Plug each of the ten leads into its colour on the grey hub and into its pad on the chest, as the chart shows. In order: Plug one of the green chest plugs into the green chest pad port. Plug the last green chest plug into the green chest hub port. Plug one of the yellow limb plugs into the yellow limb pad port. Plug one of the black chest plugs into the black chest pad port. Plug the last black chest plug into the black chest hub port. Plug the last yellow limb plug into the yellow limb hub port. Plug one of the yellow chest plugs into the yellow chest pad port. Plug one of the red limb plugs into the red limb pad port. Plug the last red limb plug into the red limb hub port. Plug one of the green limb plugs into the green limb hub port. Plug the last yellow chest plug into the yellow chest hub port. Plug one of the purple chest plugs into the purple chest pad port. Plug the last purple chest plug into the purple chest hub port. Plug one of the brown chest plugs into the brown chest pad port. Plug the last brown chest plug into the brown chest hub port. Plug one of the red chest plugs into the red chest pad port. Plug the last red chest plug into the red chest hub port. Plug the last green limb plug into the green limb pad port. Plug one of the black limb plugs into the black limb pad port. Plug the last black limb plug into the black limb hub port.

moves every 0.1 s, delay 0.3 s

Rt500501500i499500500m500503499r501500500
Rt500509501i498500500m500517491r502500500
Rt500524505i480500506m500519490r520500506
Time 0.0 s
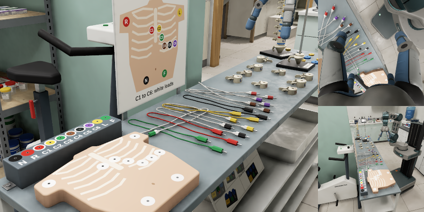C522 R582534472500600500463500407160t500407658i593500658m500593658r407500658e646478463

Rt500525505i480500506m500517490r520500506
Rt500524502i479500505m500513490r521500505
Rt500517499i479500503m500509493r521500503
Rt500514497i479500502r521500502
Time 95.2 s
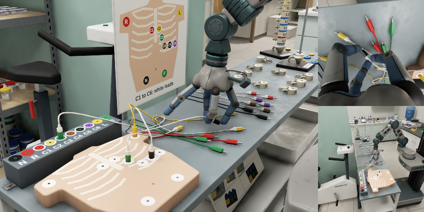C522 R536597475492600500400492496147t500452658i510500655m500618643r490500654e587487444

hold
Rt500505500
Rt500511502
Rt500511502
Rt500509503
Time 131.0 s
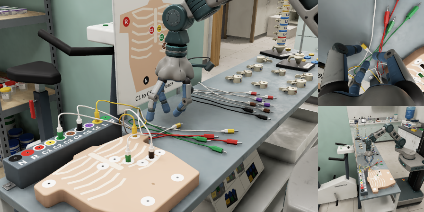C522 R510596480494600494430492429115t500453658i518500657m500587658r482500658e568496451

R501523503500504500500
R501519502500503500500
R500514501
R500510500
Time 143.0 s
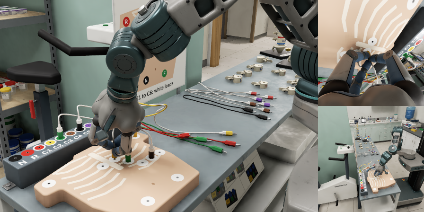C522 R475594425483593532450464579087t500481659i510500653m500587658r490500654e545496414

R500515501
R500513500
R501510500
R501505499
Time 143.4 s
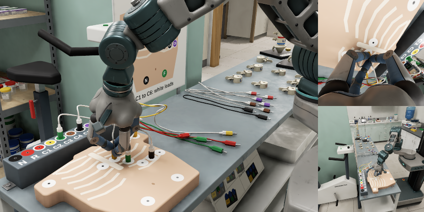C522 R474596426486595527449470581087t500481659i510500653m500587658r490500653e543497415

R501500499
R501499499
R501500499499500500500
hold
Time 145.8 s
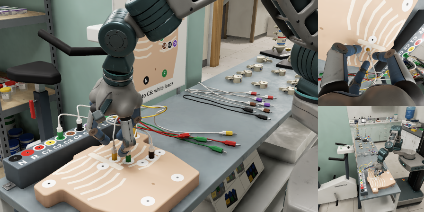C522 R475585426486596526448471581147t500453657i518500657m500619642r482500657e548492416

R539491542495477497500e546490528
R539494542496476497500
R538496540496476496500
R538498541496477495500
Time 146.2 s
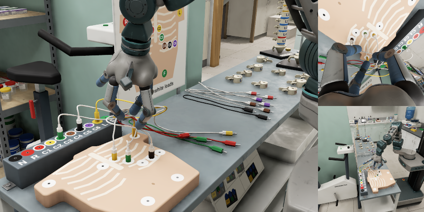C522 R487576439484597518429476567147t500453657i518500657m500619642r482500657e563486425

R537507542497476495500
R534518539497475495500
R528530534497475495500
R523538529498477495500
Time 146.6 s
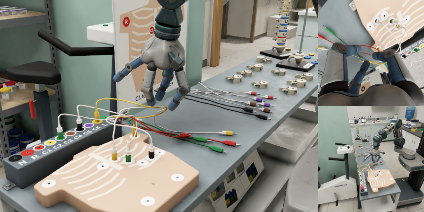C522 R503576456485599508409484539147t500453657i518500657m500619642r482500657e576484433

R516538521499483496500
R510531513500489497500
R505518506
hold
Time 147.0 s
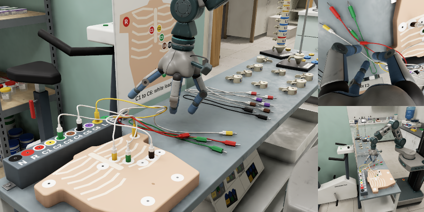C522 R513591468491600501401491508147t500453657i518500657m500619642r482500657e574488442

R500500500500500500500
hold
hold
R500501497500494500500
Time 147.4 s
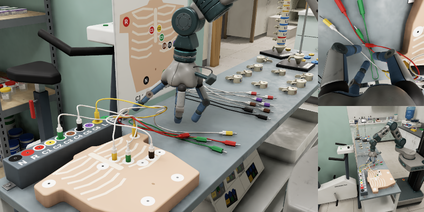C522 R514595470492600500400492503147t500453657i518500657m500619642r482500657e573490443

R501502495500487501500
R501503493500481501500e505504499
R501503492500478501500e504503499
R502503491500476501500
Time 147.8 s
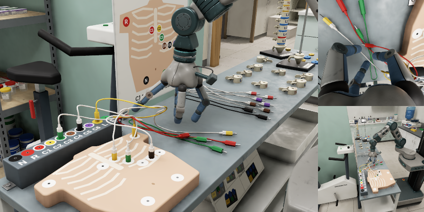C522 R514596468492600499401492494147t500453657i518500657m500619642r482500657e573490443

R501504491500475501500
R501504492499476501500
R501505493499478501500
R501507494500484501500
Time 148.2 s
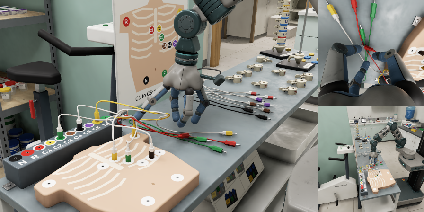C522 R514597465491600496408490461147t500453657i518500657m500619642r482500657e574491443

R501510496500490501500
R501512498500495500500
R500513499
R500511499500500500500
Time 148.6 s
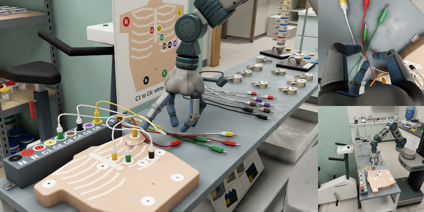C522 R515600462491599493421489440147t500453657i518500657m500619642r482500657e573492444

R500508500
R500505500
R500502500
hold
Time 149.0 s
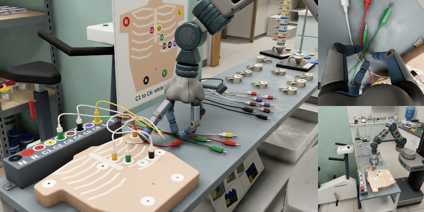C522 R515605462491599493422489439147t500453657i518500657m500619642r482500657e571493445

hold
hold
hold
hold
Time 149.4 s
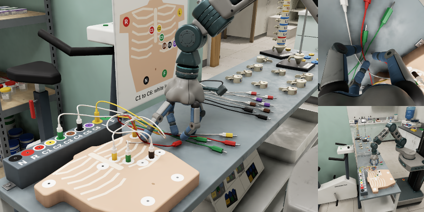C522 R515605462491599493422489439148t500453657i518500657m500619642r482500657e571494445

hold
hold
hold
hold
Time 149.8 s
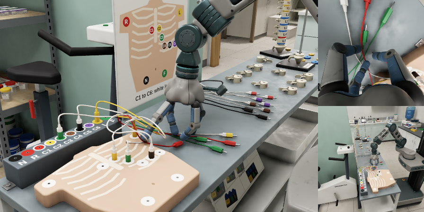C522 R515605462491599493422489439147t500453657i518500657m500619642r482500657e571494445

hold
hold
R501489501
R503478502
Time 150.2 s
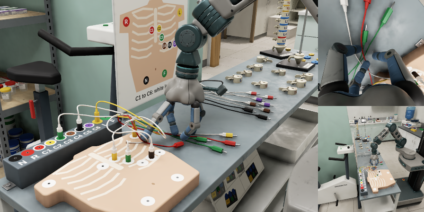C522 R515605462491599493422489439147t500453657i518500657m500619642r482500657e571494445

R504472502
R503472502
R501472500
R499475496500499499500
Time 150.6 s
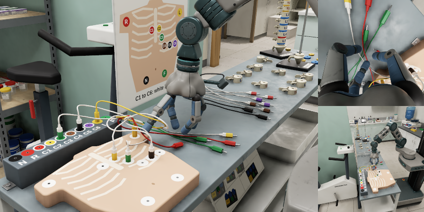C522 R516598463491599493422489439147t500453657i518500657m500619642r482500657e575490443

R492486488501498499500
R485498482501498498500
R483505479501498498500
R484505480501497499500
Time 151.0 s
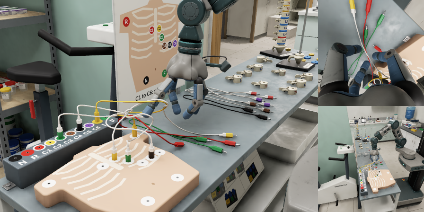C522 R515588461492599494422490438147t500453657i518500657m500619642r482500657e578487441

R491503487e494505496
hold
R500500500
hold
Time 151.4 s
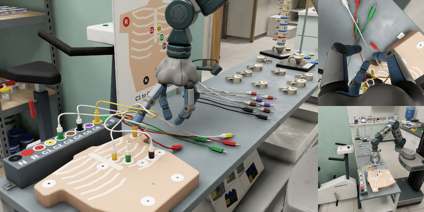C522 R509590453494600495424492435147t500453657i518500657m500619642r482500657e572488438

hold
hold
hold
Rm500507493
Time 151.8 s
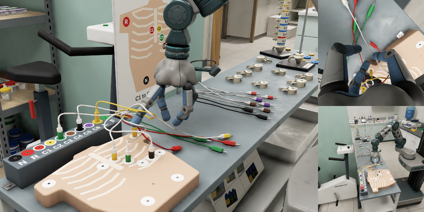C522 R509590453494600495424492435147t500453657i518500657m500619642r482500657e573489438

hold
Rm500507494
hold
hold
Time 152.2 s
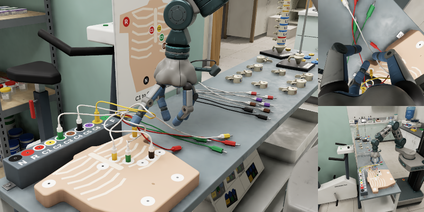C522 R509590453494600495424492435151t500453657i518500657m500623639r482500657e573489438

hold
hold
Rm500501498
hold
Rm500500499
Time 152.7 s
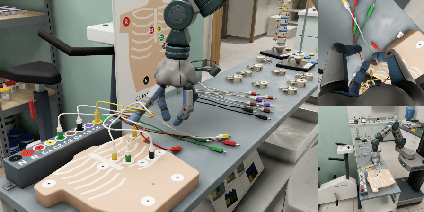C522 R509590453494600495424492435154t500453657i518500657m500626636r482500657e573489438

hold
hold
hold
Rm500495505
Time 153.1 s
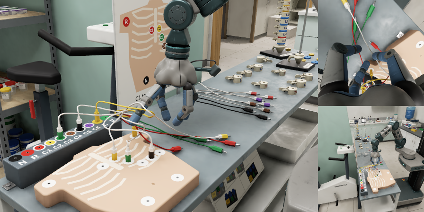C522 R509590453494600495424492435151t500453657i518500657m500623638r482500657e573489438

Rm500486511
Rm500483512
Rm500483511
Rm500487507
Rm500489505
Rm500491503
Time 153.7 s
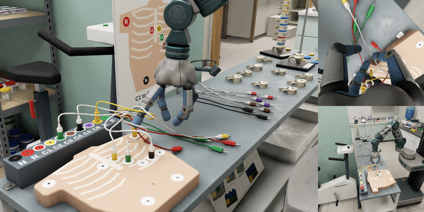C522 R509590453494600495424492435138t500453657i518500657m500610649r482500657e573489438

Rm500492502
Rm500492502
Rm500492502
Rm500492502
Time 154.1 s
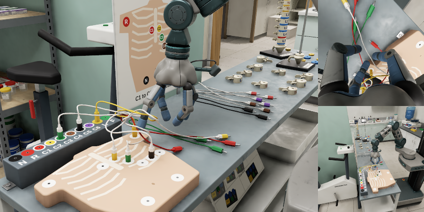C522 R509590453494600495424492435125t500453657i518500657m500596655r482500657e573489438

Rm500492501
Rm500493501
Rm500493500
R500498507
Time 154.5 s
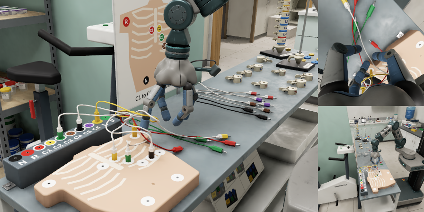C522 R509590453494600495424492435115t500453657i518500657m500587657r482500657e573489438

R500496517m500497500
R500494525
R500493528
R499492528
